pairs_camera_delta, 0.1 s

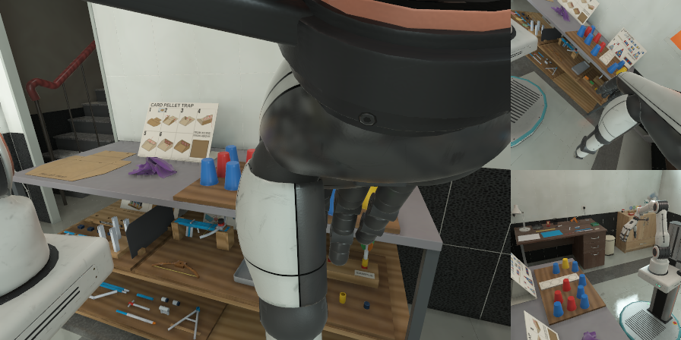R 33 109 208, 2 94 34, 14 -34 93, 136, tips 21 -15 175, 30 148 177, 6 149 178, -18 150 173, -40 147 146. Base. Camera 1214, -3 -94 -34

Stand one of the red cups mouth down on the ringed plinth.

position x=+0 y=+0 z=-1
